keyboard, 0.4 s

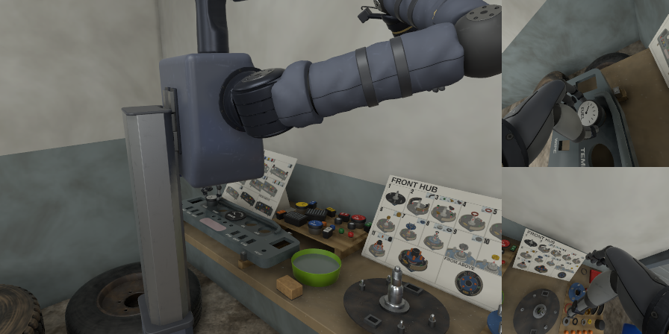R 386 54 862, 0 100 0, 91 0 41, 96, tips 15 -12 123, 21 106 124, 4 106 125, -13 107 122, -28 104 102. L -189 545 1487, -1 100 1, 84 1 -55, 34, tips 16 -13 124, 15 -79 125, 6 -45 62, -10 -43 56, -22 -42 51. Base. Camera 1492, -1 27 96, 100 3 0

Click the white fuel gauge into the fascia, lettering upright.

L> f18 w1 x15
